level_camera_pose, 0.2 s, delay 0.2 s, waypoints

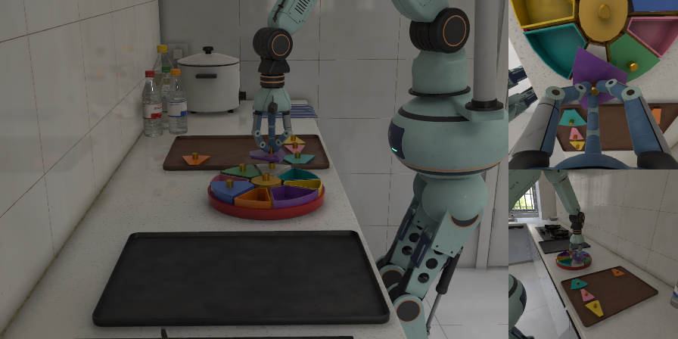R 40 409 1474, -1 100 0, -86 -1 51, 9, tips 0 -11 145, 12 7 146, -11 6 147. Base. Camera 514, 0 30 95, 100 1 0
R510602619499600500414499551009t500500500i500500500m500500500 B500500500

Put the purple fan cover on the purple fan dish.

R516602590499600500459500591027t500525483i468482473m534482471
